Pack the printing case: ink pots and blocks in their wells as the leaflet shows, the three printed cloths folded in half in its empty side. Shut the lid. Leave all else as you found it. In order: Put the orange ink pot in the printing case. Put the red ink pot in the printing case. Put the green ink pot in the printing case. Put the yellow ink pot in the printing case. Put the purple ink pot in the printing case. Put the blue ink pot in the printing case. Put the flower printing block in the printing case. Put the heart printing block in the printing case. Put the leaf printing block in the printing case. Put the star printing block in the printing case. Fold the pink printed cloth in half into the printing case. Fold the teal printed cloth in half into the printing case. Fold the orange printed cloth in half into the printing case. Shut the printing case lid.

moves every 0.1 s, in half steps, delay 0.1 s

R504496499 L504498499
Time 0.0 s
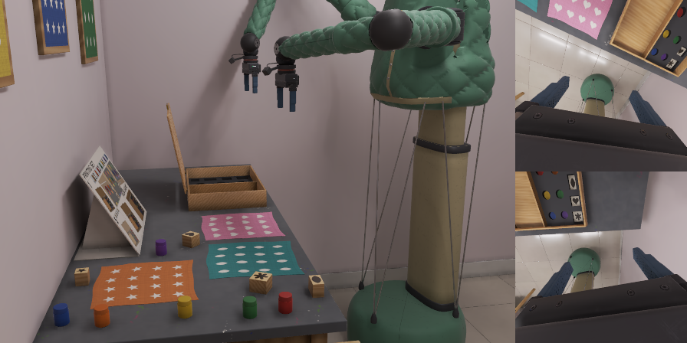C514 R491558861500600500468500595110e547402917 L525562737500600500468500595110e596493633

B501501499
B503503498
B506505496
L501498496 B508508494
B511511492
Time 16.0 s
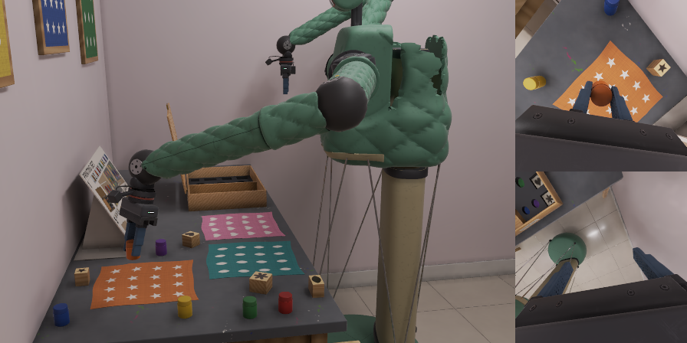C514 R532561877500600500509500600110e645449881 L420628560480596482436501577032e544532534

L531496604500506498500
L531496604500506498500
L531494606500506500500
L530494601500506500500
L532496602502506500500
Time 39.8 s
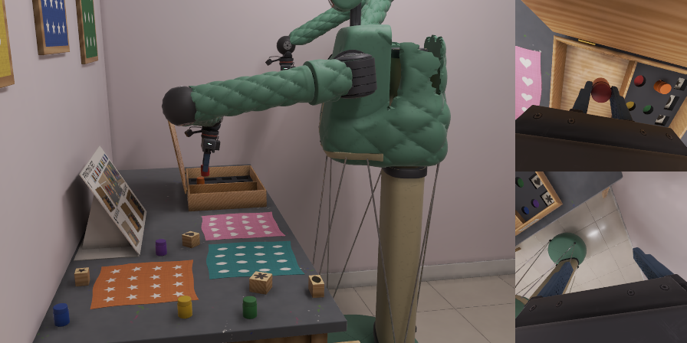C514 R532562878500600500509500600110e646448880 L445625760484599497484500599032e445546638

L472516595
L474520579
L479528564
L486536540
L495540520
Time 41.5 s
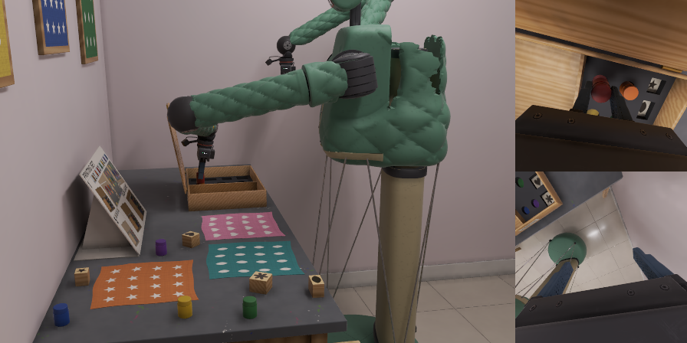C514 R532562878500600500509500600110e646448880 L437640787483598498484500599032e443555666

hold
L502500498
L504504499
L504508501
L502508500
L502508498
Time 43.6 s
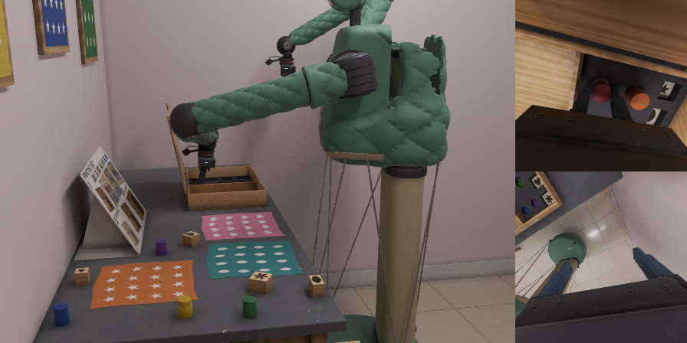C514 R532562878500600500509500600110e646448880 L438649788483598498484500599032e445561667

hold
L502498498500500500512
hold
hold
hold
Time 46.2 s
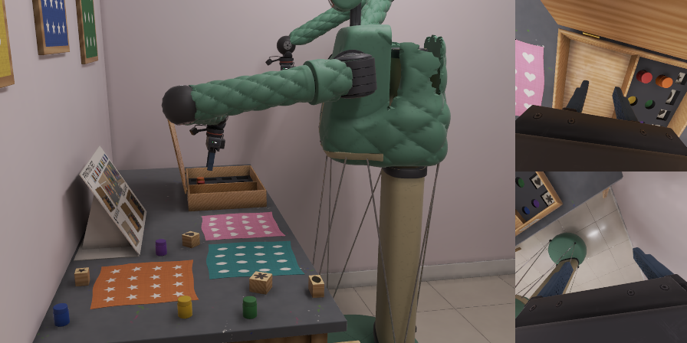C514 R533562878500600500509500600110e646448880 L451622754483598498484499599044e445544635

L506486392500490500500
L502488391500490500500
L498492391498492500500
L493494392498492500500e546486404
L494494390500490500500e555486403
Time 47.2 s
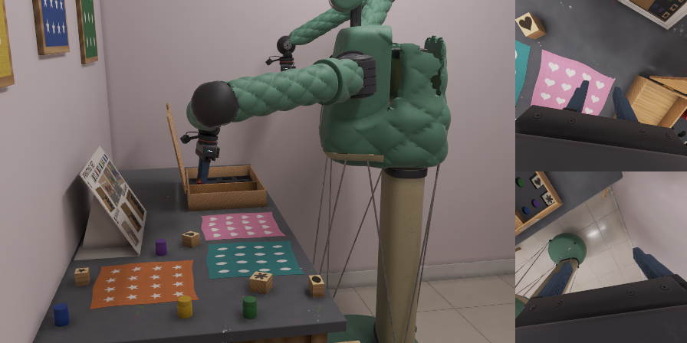C514 R533561878500600500509500600110e646449880 L449619694483598495467499594044e474537578

L496496390500490500500e582484419
L500496391500490500500e583484429
L504494389498490500500e589488428
L506496392498490500500e590494434
L510496392500490500500e593496443
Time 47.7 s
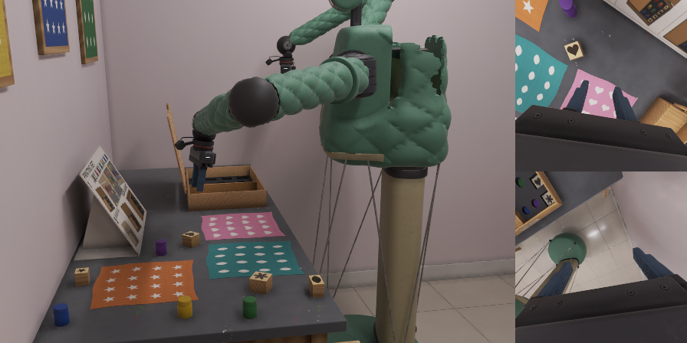C514 R533562878500600500509500600110e646449880 L448618664484598493459500591044e498534555

L512496391500490500500e599494444
L515496393500492500500e598494452
L520496392500490500503e604490452
L523496394500490500500
L528496393498492500505
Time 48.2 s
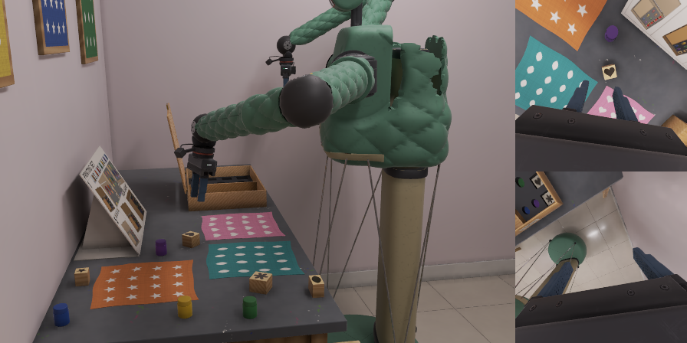C514 R532561878500600500509500600110e645449880 L452617634485599492450499587047e527532540

L531498395498492500500
L533496398500492500500
L537496398500492500500
L541496399498492500505
L545498401498492500500
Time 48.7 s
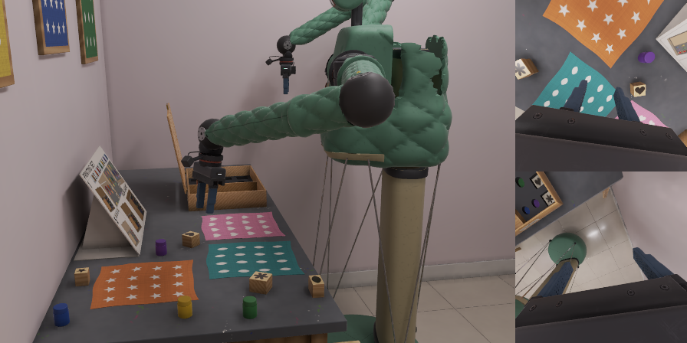C514 R533561877500600500509500600110e645449881 L461617606486599491444500583054e558530532

L546498404500492500500e606500497
L548496406500492500500e603504501
L550496404500492500505
L552498406500492500500
L552498405498490500500
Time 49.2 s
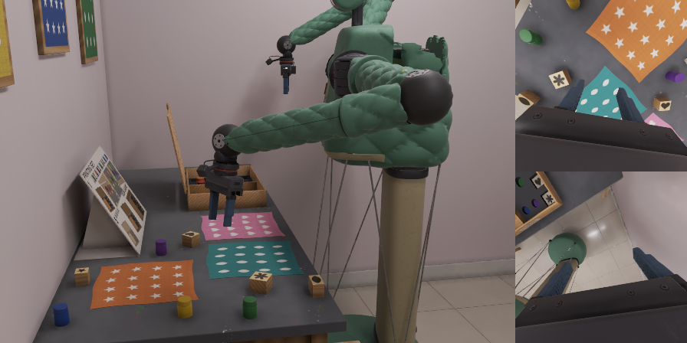C514 R533561877500600500509500600110e645449881 L474617579487599490438500579059e588530531

L552496405498492500500e587500517
L552498406500492500505
L553500403500492500500
L550502406498492500500e564494515
L542510417498494500500e553500514
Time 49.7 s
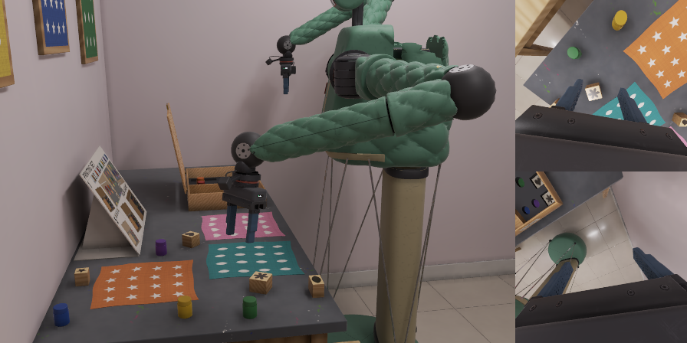C514 R533561877500600500509500600110e644449881 L488617552488599489432500574064e611527535

L534516430e537500511
L527520441e523500505
L521520453
L515516468
L511512477500498502500
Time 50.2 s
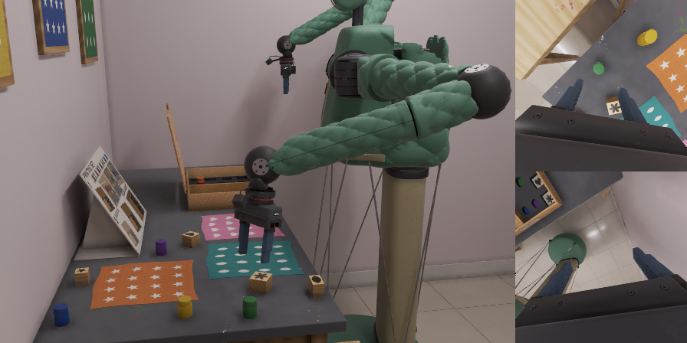C514 R532561877500600500509500600110e644449881 L496623535488599488431500572064e620527538

L508504489
L504498499
hold
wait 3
L501496504
L501496506
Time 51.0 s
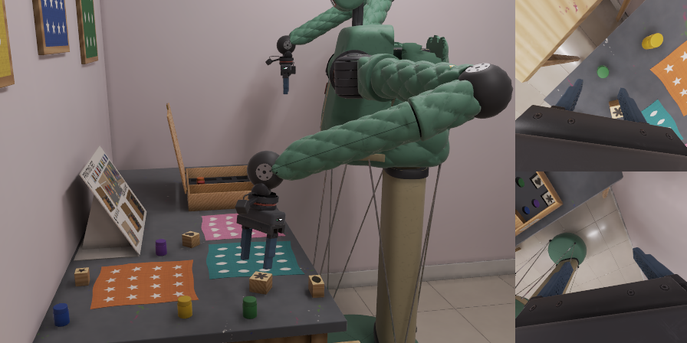C514 R532561877500600500509500600110e644449881 L497624532488599488430500572064e621527538

hold
hold
L500510502
L498524500
L496540497e479506491
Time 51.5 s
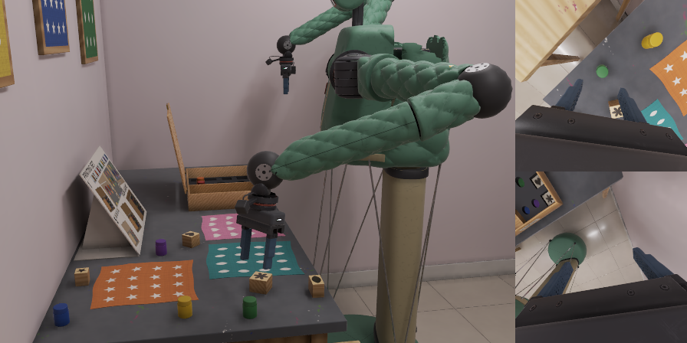C514 R533561877500600500509500600110e644449881 L496626533488599488430500572064e621527538

L494550497498500500497e473508490
Re502502500 L492556497e467510489
L494556497500502500500e467508491
L494550497e469504491
L496542497e471502492
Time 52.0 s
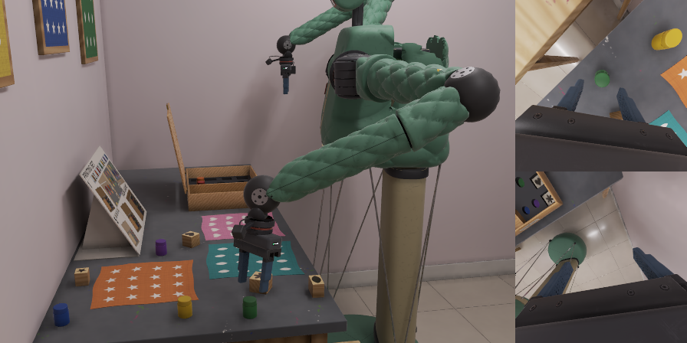C514 R532561877500600500509500600110e644449881 L494640532488599488431500572061e613529536

L496534497e477504495
Re500502500 L498526498e480506495
L500518498e484504498
L500514498
hold
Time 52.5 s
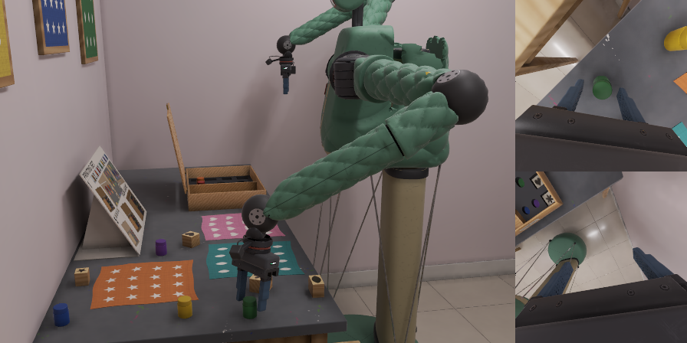C514 R532561877500600500509500600110e644449881 L493650530488599488431500572061e607530534

L502500502
L502496502500500500463
hold
hold
hold
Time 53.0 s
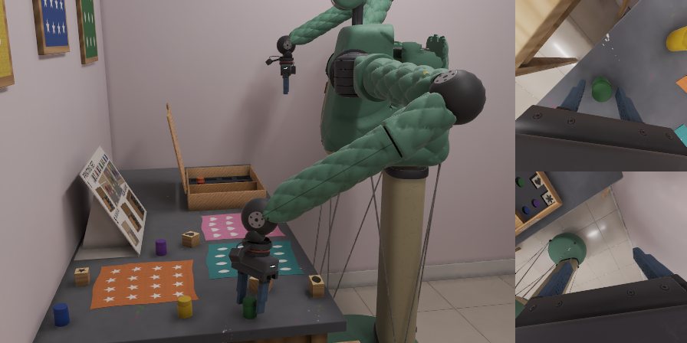C514 R532561877500600500509500600110e644449882 L493651530488599488431500572044e606530534

hold
hold
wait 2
L504480503
L505464505
L505446509e529496506
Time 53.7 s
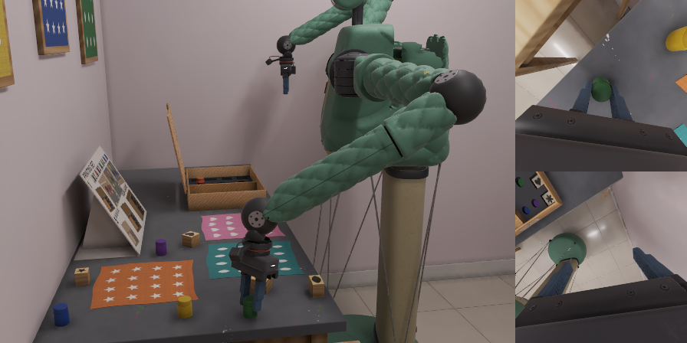C514 R532561877500600500509500600110e644449882 L493650530488599488431500572032e607530534

L504430515e533500509
L500418528e531498509
L491412547e521494505
L478432568500504500500e496500499
L466456584500506500500e473502492
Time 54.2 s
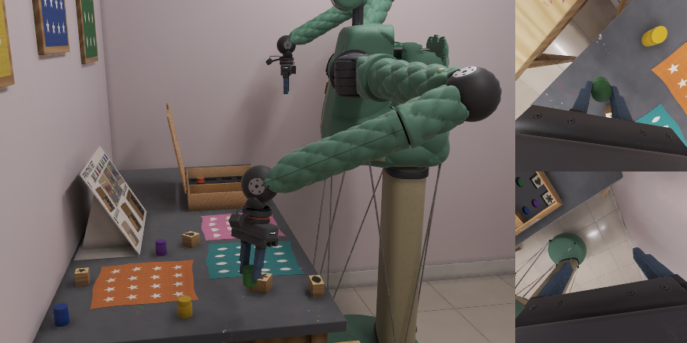C514 R533561877500600500509500600110e644449881 L493631537488599488431500572032e615528536

L456474593500506500500e451504487
L456488597500506500500e438504485
L456492597500506500500e429506486
L456492597500506500500e425504485
L456492597500508500500e421504487
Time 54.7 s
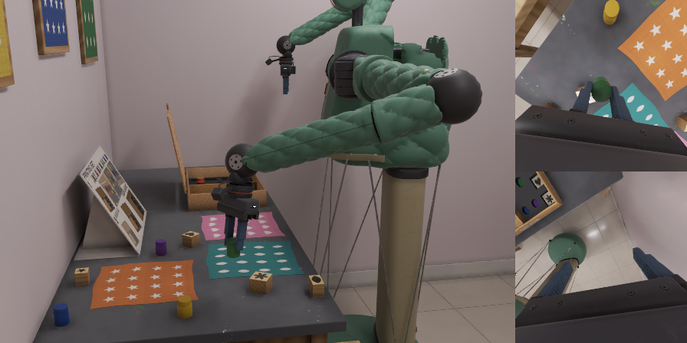C514 R532561877500600500509500600110e644449881 L481625561487598488435501576032e602529533

L456492597500508500500
L456492597502506502500
L458492597502506500500
L459492599500506500500
L461492601500506500500
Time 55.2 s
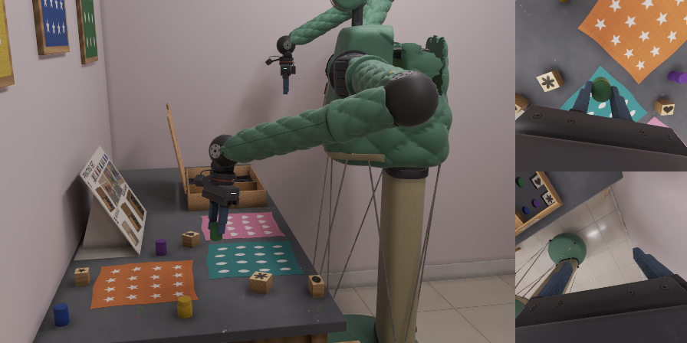C514 R532561877500600500509500600110e645449881 L468624588486599490440500580032e577530530

L466494598500506500500
L469494601500508500500
L471494601500508502500
L473494603502506502500e387502524
L477496602502506500500
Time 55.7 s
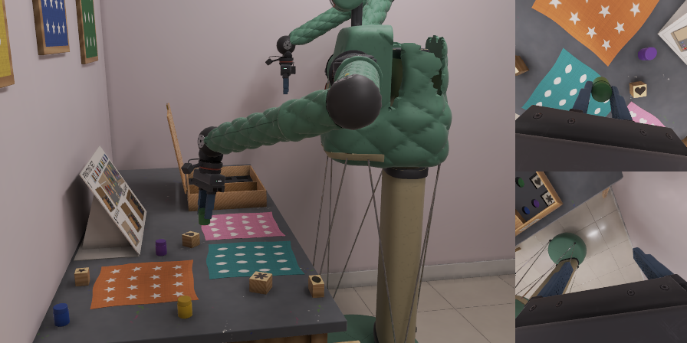C514 R532561878500600500509500600110e645449881 L458623616485598490445501584032e548532533

L477494604500506500500
L483496605500508500500
L487496605500510500500
L491496604500508500500e391504553
L491496604502508500500e392500561
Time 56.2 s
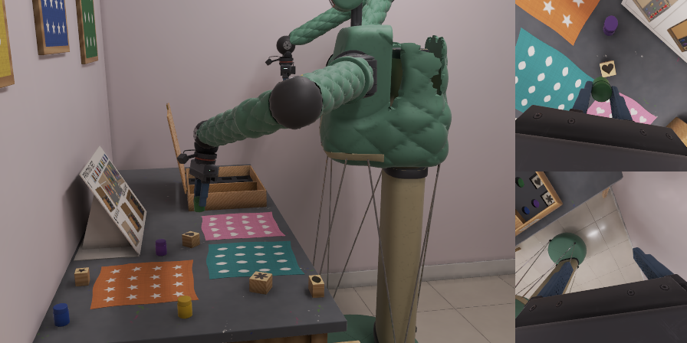C514 R532562878500600500509500600110e645449881 L452623644485598491451501587032e518533543

L493496602502508500500
L497498605500508500500
L501500605500508502500
L503500607502510502500e406510579
L507500604502510500500e411510584
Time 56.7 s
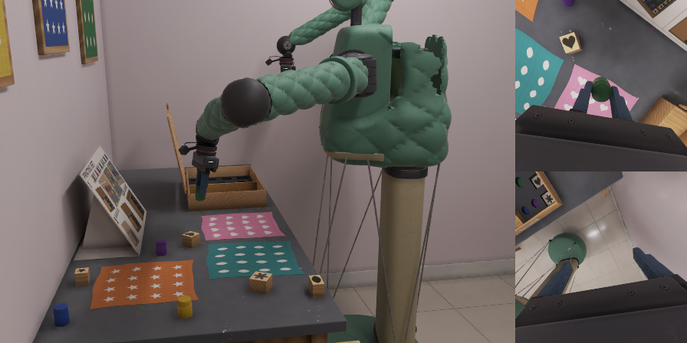C514 R532562878500600500509500600110e645449881 L450623674484598492458501591032e491535561

L509498604500508500500e415514587
L509500602500508500500e417512595
L507500602502508500500
L509500602502508500500
L509498604500508500500
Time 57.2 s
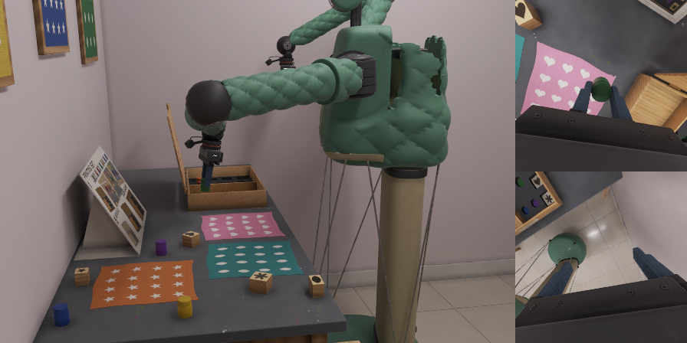C514 R532562878500600500509500600110e646450880 L452624703483598493465501594032e468538585

L509500604500508500500
L509500604502508500500e446514605
L509500602502508500500e452510606
L509498604502508500500e456508609
L509500604502508500500e462514608
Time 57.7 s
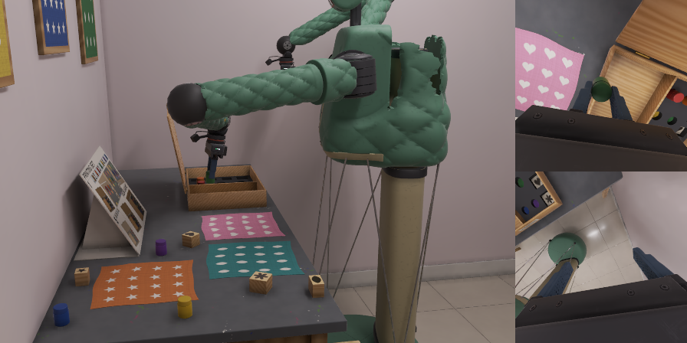C514 R532562878500600500509500600110e646449880 L454624732483598494472501596032e452541613

L508500600500508500500
L508500600500508500500
L509500602502508500500
L509502602502510502500
L507504602502510502500
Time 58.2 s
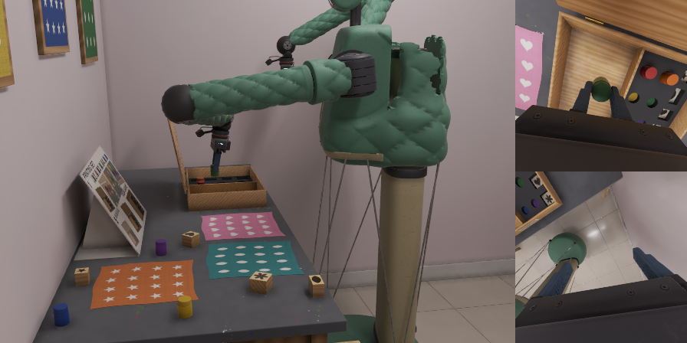C514 R532562878500600500509500600110e646449880 L456625761483599496480501598032e444544642

L507506604
L507508602
L505512602
L502516597
L502522585
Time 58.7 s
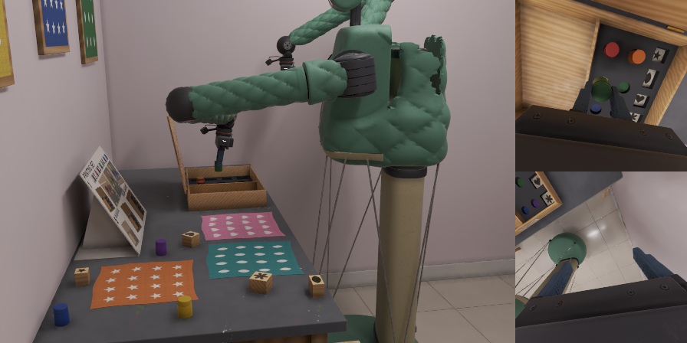C514 R532562878500600500509500600110e646449880 L457628791483598496484501599032e442549671

L502530567
L502538545
L501540522
L501536506
L502526498
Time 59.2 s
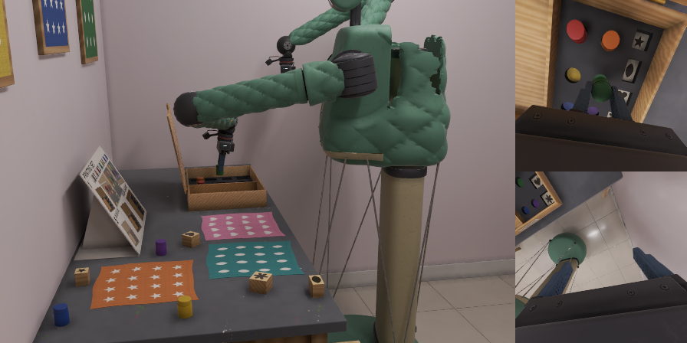C514 R532562878500600500509500600110e646449880 L457638808483598497484500599032e445555688

hold
L502500498
hold
hold
hold
hold
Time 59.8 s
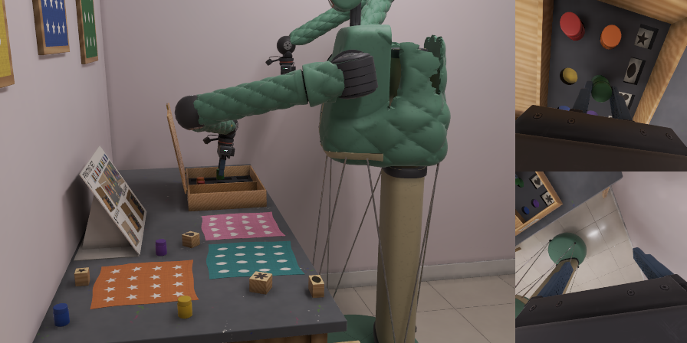C514 R533562878500600500509500600110e646449880 L457642808482598497484500599032e446557688

L501498496
L501498494
L503496494
L503496496
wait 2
L502498498
L504502499
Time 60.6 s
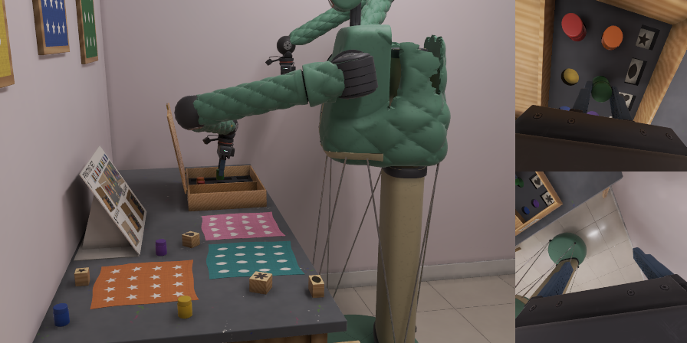C514 R533562878500600500509500600110e646449880 L457642807482598497484500599032e446557688

L504504499
L504506499
L504506499
L504506499
L502506498
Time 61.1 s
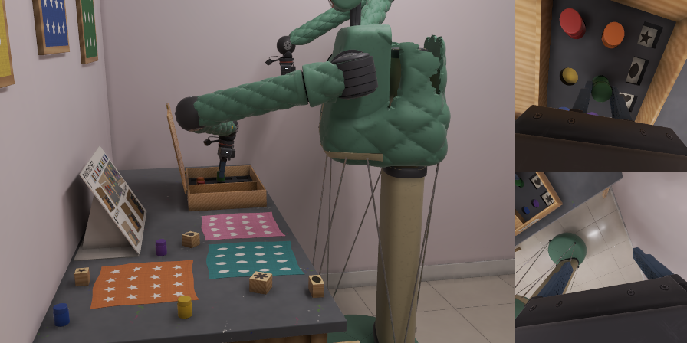C514 R532562878500600500509500600110e646449880 L458644807482598497484500599032e446558688

L502506498
L502506498
L503506496
L501506496
L500506498
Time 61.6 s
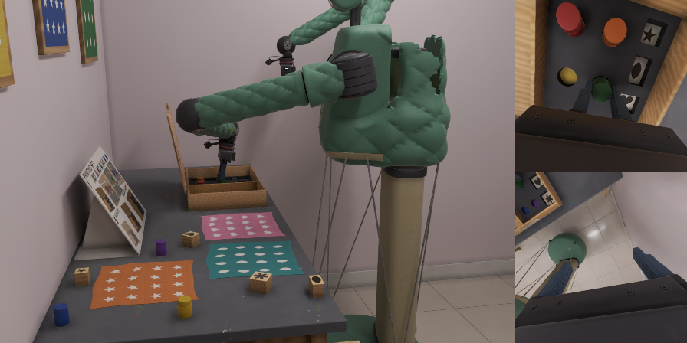C514 R532562878500600500509500600110e646449880 L458646807482598497484500599032e446560688

L502506498
L502506498
L500506498
L500504498
L502502498
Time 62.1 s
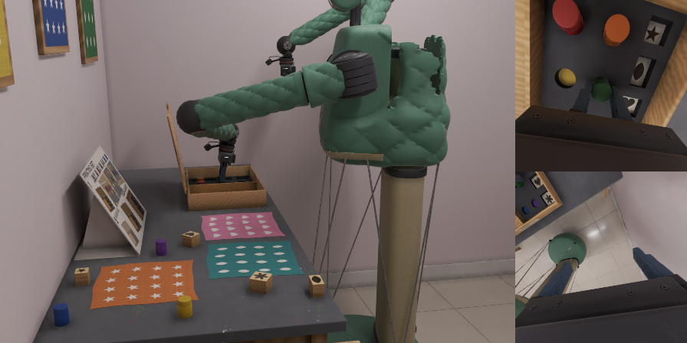C514 R532562878500600500509500600110e646449880 L458649807482598497484500599032e447561689

hold
hold
hold
L502496498500500500512
hold
hold
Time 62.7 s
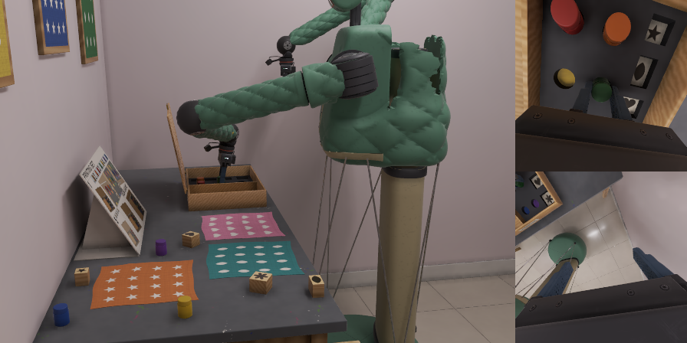C514 R532562878500600500509500600110e646449880 L458650807482598497484500599034e447561689

hold
L500492498
L500480498
L502462498
L506444499
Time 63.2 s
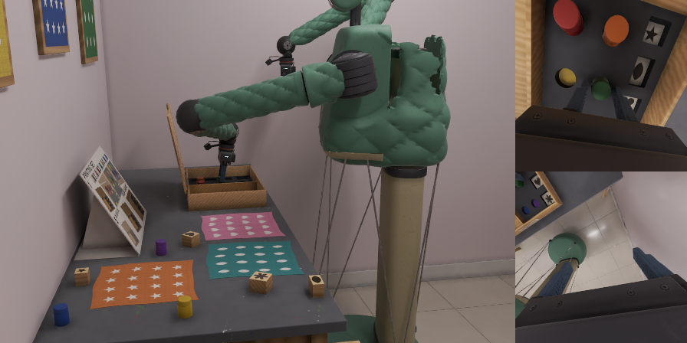C514 R532562878500600500509500600110e646449880 L458647807483598497484500599044e447561689

L512436500
L520434501
L520446501
L512472500
hold
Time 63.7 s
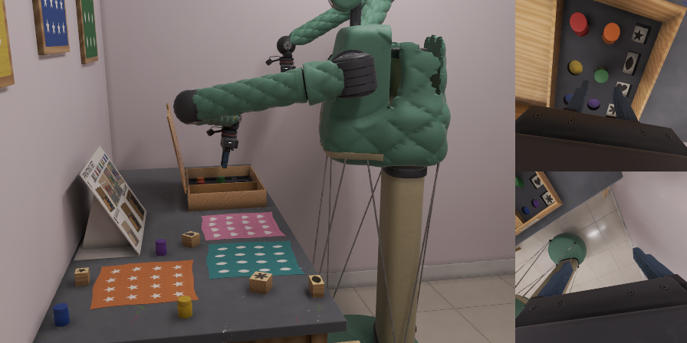C514 R533562878500600500509500600110e646449880 L461632808482598497484500599044e445552688

hold
L502492484
L503486466
L504480448
L504476434
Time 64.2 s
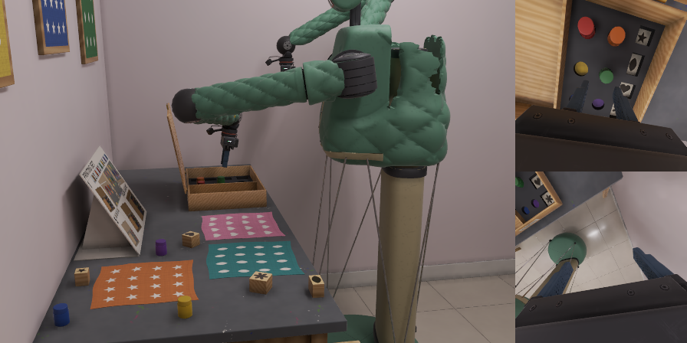C514 R532562878500600500509500600110e646449880 L461631803482598497484500599044e444551685

L502472417
L500468405
L499470397
L497472394
L497478394498498498500
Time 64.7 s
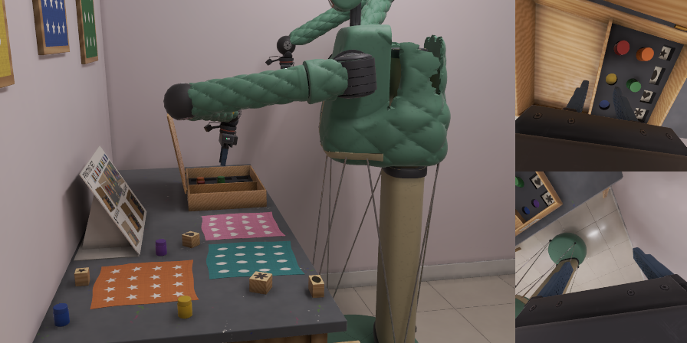C514 R532562878500600500509500600110e646449880 L461623779482598497484500599044e442545663

L493480394498494500500
L491484392498492500500
L489488391500492500500
L489492393500492500500
L487494391498490500500
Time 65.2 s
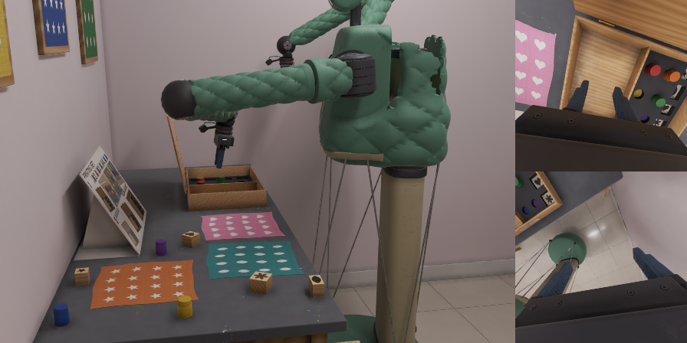C514 R532562878500600500509500600110e646449880 L459619750482598496478500598044e445540633

L487494393498490500500
L489494393500492500500
L487494393500492500500
L487494395500492500500
L489494395500492500500
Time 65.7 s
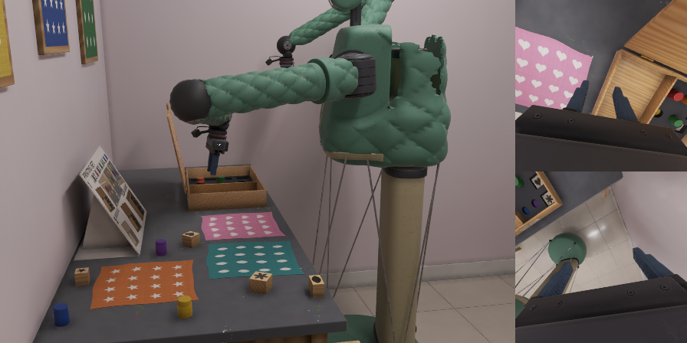C514 R533562878500600500509500600110e646449880 L455618720483598495470500596044e456538603

L487496393498492500500
L487496393498492500500e564484410
L487494393500490500500e569482415
L489494393500490500500
L491494392500492500500
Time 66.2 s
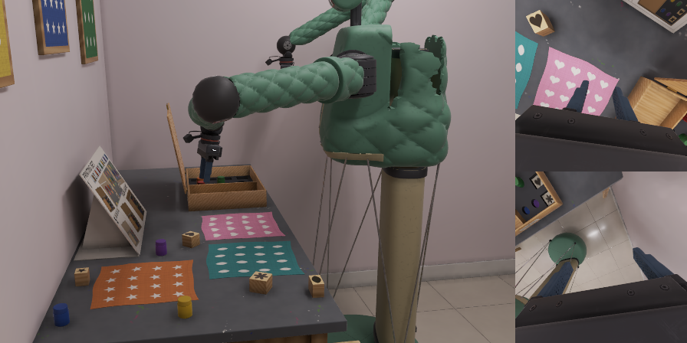C514 R532562878500600500509500600110e646449880 L451617691484598493463500593044e475534576

L491496392500492500500
L491496392500492500500
L493496392500492500500e586488436
L493496392498490500500
L495496394498490500500
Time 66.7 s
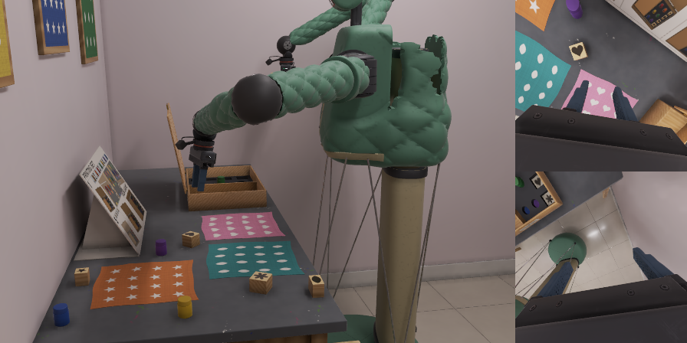C514 R533561878500600500509500600110e645449881 L449617662484598492456500590044e500532554

L497496394500492500503
L499494393500492500500
L501496393500492500505
L502498391500492500500
L501496393498492500500
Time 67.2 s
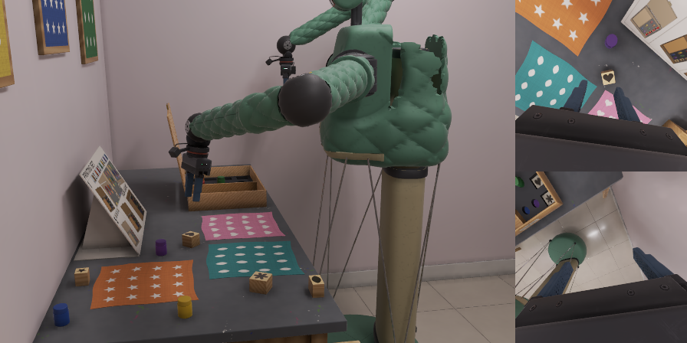C514 R533561878500600500509500600110e645449881 L448616632486599491448500586049e526531540

L501496393498492500500
L505496394500492502505
L507496396500492502500
L509496394500492500500
L509498396500492500500
